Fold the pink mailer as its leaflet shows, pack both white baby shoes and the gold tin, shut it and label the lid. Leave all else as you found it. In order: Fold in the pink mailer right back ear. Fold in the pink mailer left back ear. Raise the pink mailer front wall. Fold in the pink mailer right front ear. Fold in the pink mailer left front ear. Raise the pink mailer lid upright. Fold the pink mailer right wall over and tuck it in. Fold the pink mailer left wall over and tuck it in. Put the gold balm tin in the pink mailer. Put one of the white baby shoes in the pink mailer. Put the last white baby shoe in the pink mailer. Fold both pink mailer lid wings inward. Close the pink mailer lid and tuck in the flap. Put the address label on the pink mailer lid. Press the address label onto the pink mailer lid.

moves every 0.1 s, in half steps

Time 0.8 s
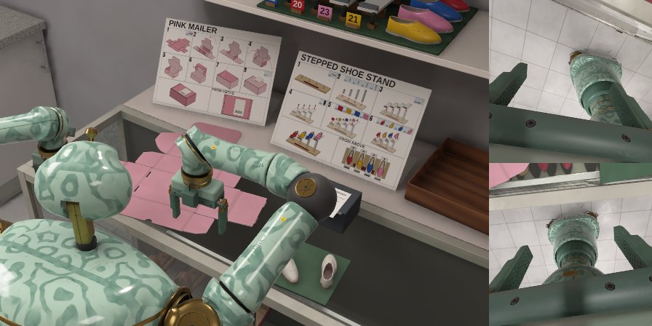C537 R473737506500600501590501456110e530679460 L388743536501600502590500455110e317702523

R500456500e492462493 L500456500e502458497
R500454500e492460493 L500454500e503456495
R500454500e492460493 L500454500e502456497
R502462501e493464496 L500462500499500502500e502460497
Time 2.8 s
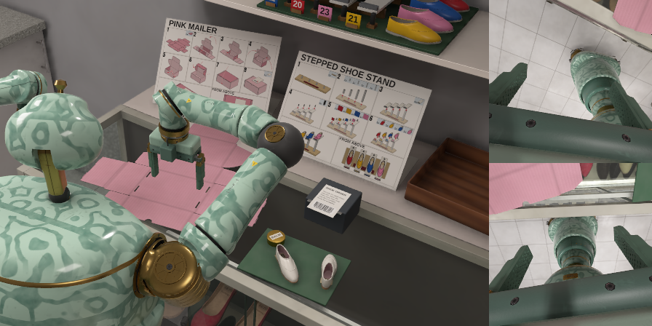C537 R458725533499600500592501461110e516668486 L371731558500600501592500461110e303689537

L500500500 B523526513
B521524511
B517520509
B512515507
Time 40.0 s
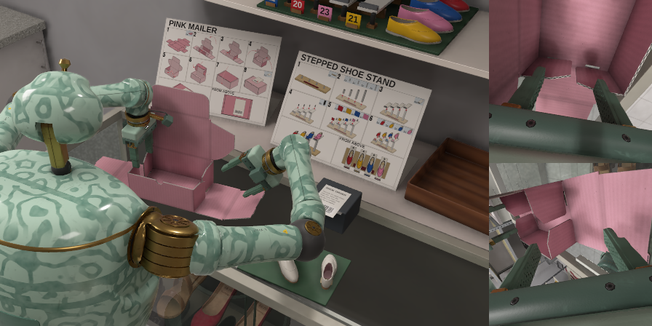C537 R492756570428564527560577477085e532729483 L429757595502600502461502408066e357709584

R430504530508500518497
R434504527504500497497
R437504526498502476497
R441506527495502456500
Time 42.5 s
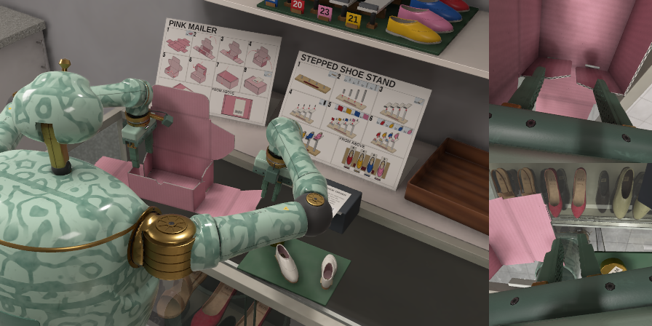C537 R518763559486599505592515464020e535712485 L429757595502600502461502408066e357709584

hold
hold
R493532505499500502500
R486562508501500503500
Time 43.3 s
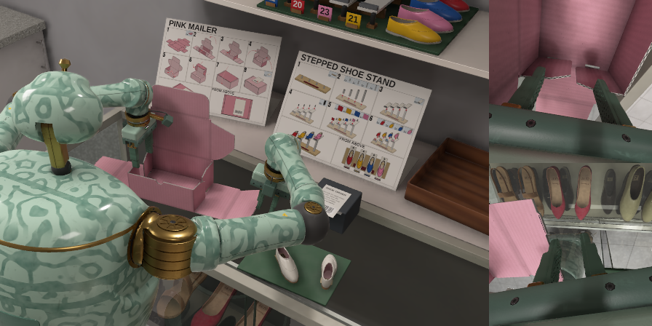C537 R516773560483598506592518464026e534718485 L429757595502600502461502408066e357709584

R454436520519500548500
R441442527521500556529
R438452529522500558500
R433468529521500556500
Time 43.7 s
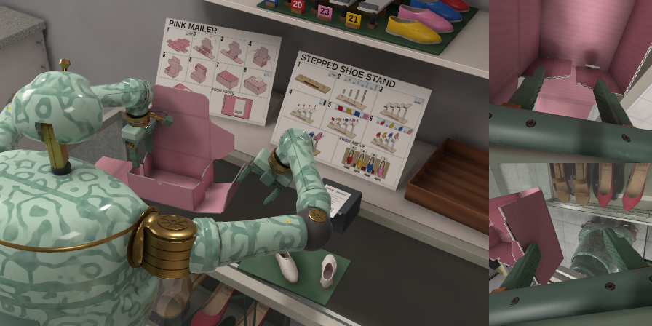C537 R505760565447582520577557471085e535720482 L429757595502600502461502408066e357709584

R425480531519500548500
R422488532515500538500
R422496532511500529500
R428500530508500518500
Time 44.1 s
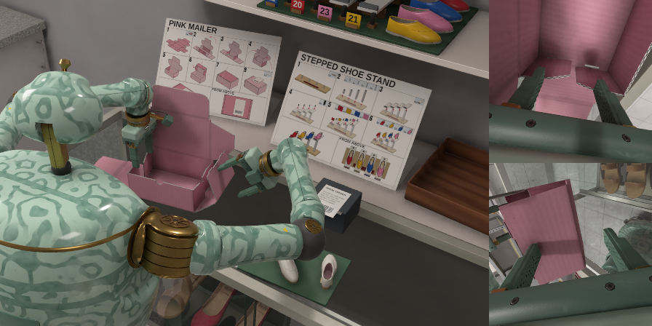C537 R491757570427562528558578478085e532728483 L429757595502600501461502408067e357709584

R430500530503500499500
R434500527498500478495
R439504527494502458500
R444512526494504441496
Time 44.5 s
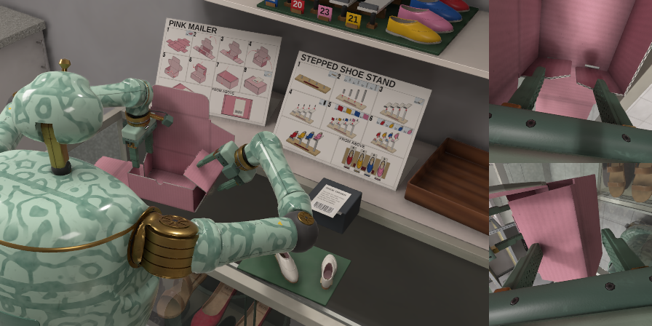C537 R477757576430566529562575479080e529726491 L429757595502600502461502408066e357709584

R453518526495504435500
R463520525496506438500
R479512518498504460500
R493506508500502484500
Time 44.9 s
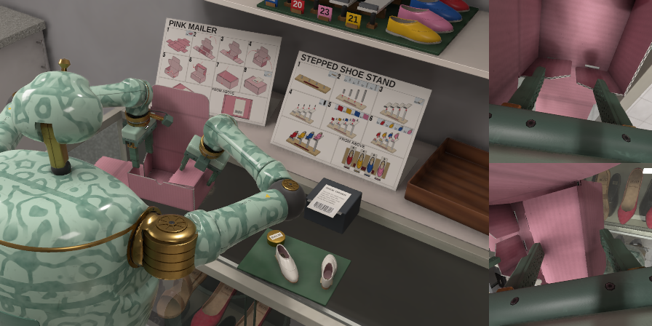C537 R467760581468590529588540474076e522716504 L429757595502600501461502408066e357709584

hold
hold
hold
R501516507502504476500
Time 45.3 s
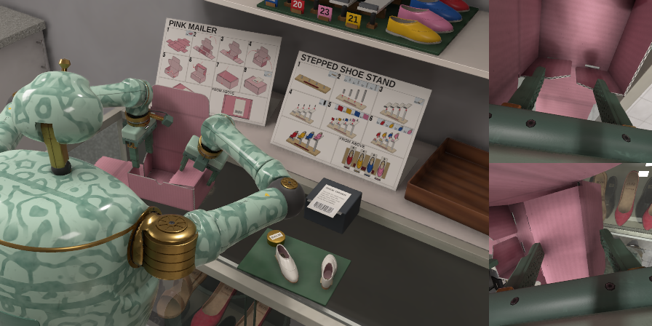C537 R467760581469590529588539473076e522716504 L429757595502600502461502408066e357709584

R500532512506510453492
R505534512506512448500
R512530507503512454481
R519528504500512459500
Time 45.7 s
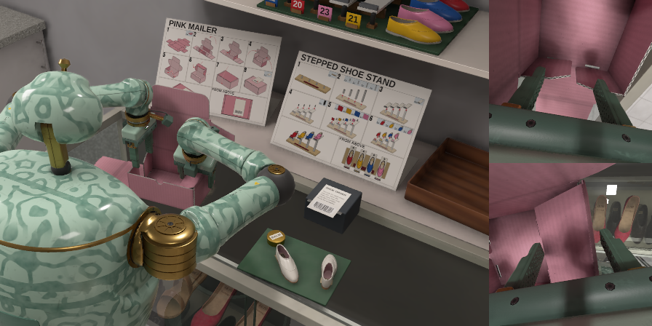C537 R468767582502594533594509467076e516712511 L429757595502600502461502408066e357709584

R520524502497512464471
R520518497495510472500
R524516495494510478490
R532514493496510486490
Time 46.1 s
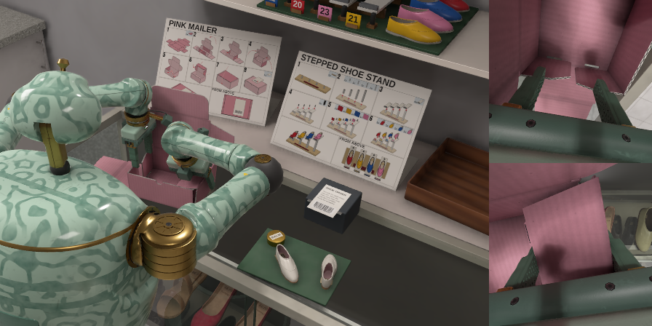C537 R469769582521593531593492463076e511709516 L429757595502600501461502408066e357709584

R536512493497508489490
R538510494
R534510496
R526510499498506492500
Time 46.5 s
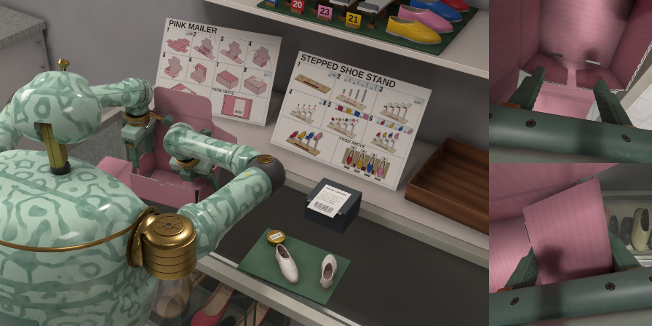C537 R472769580522592531592490462076e512709515 L429757595502600501461502408066e357709584

hold
R521516500 L500522500
R521524500
R521532500
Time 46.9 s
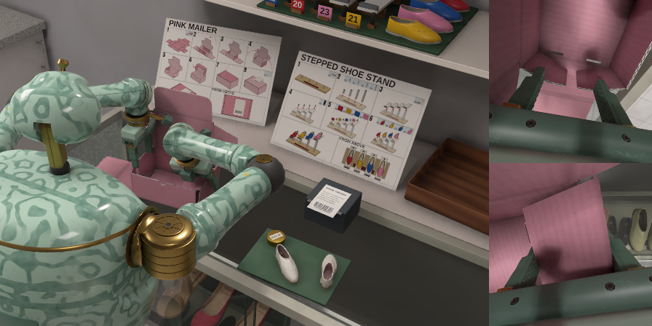C537 R472769580523592531592489462076e512709515 L429757595502600501461502408066e357709584

R521538500
R521540500
hold
hold
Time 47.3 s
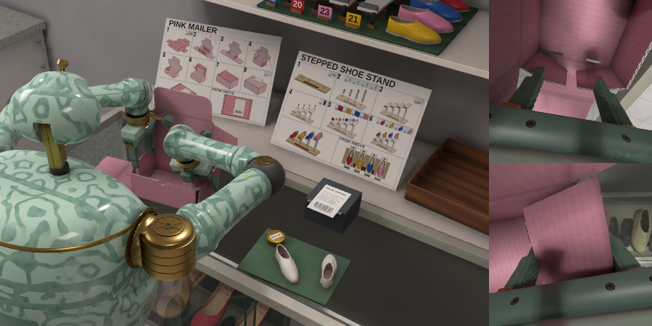C537 R472770581523592532592491462075e512709514 L429757595502600501461502408067e357709584

hold
R522518498
R521506500
R512508502
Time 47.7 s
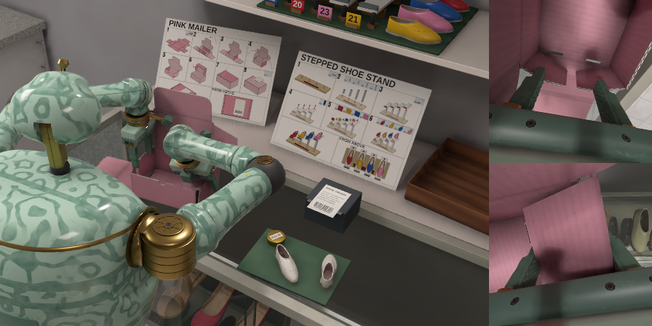C537 R472770581523592532592490462075e512709515 L429757595502600501461502408066e357709584

R504514505
R508514502
R513510501
R519508499
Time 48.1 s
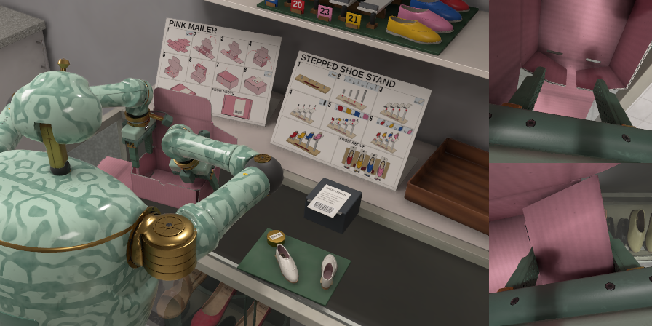C537 R472770581525592530592487462075e511709516 L429757595501600501461501408066e357709584

R519506499
R519506499
hold
R519514499
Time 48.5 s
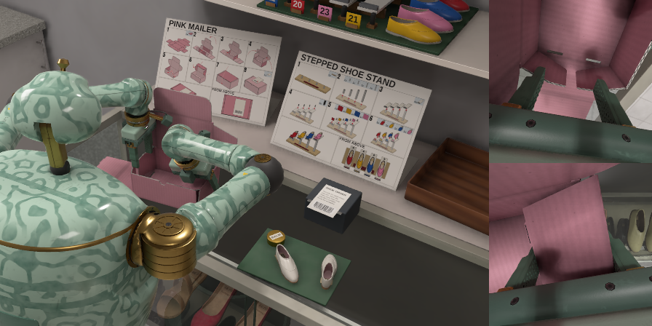C537 R472770581525592530592487462075e511709515 L429757595502600501461502408066e357709584

R518520501
R519528499
R519534499
R519534499
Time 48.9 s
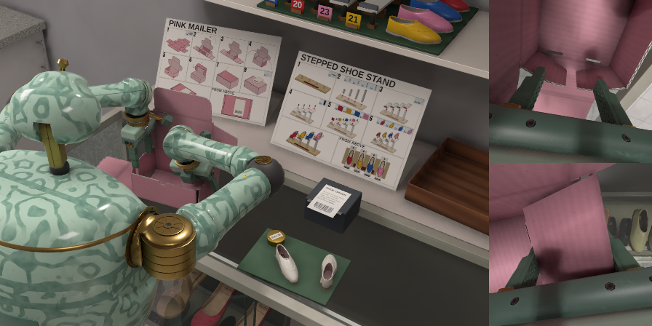C537 R472771581523592531592490462074e512710515 L429757595502600501461502408066e357709584

hold
R520532497496506495490
hold
hold
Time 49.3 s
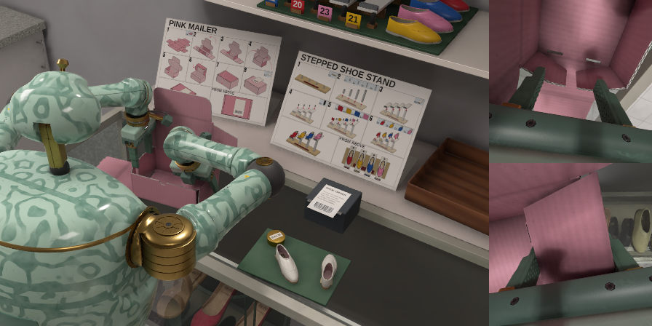C537 R472771581523592532592491462073e512710514 L429757595502600501461502408066e357709584

hold
hold
hold
hold
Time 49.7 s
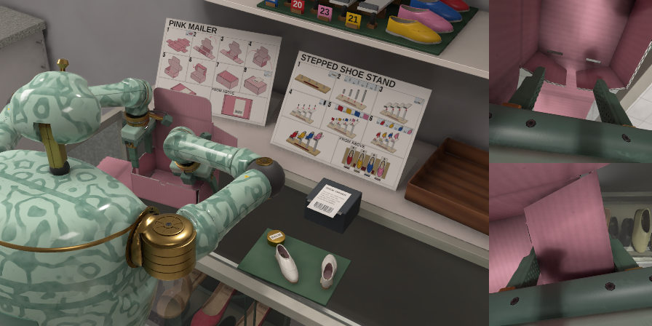C537 R472772581523592532592490462072e512711515 L429757595502600501461502408066e357709584

hold
R512512500494506494528
R503498502
R493488505
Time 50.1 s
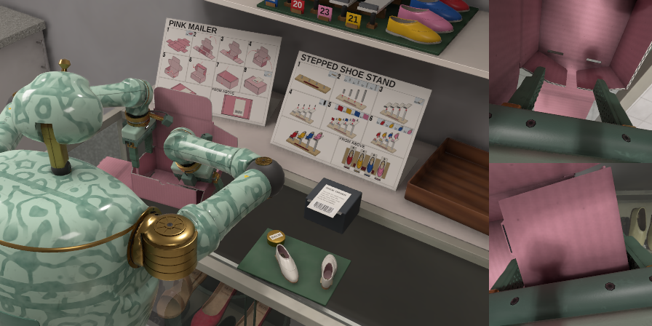C537 R473772581525592530591488460100e511710515 L429757596501600502461502408066e357709584

R495486502499502502500
R502454492495498518500 L499522497
R511414485489494535500 L500522496
R521394480485492542500 L498522495497498501500
